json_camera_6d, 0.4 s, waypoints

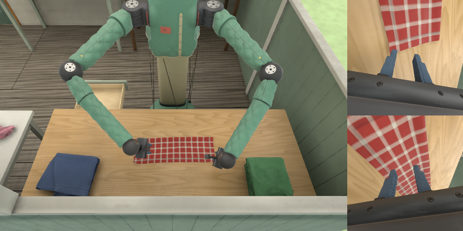R -145 202 1328, 36 18 91, 6 -98 17, 35. L 253 247 1321, -8 10 99, 36 -93 12, 34. Base. Camera 2116, 1 -57 -82
{"right": {"position": [-0.145, 0.202, 1.328], "rotation": [-0.931, 0.004, 0.365, 0.063, -0.983, 0.172], "gripper": 0.035}, "left": {"position": [0.253, 0.247, 1.321], "rotation": [-0.931, -0.364, -0.039, 0.357, -0.926, 0.121], "gripper": 0.034}, "base": [0.000, 0.000, 0.000]}

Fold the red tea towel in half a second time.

{"right": {"position": [-0.041, 0.161, 1.357], "rotation": [-0.915, 0.388, 0.107, -0.316, -0.858, 0.406], "gripper": 0.035}, "left": {"position": [0.255, 0.242, 1.327], "rotation": [-0.766, -0.632, 0.121, 0.638, -0.723, 0.266], "gripper": 0.034}, "base": [0.000, 0.000, 0.000]}
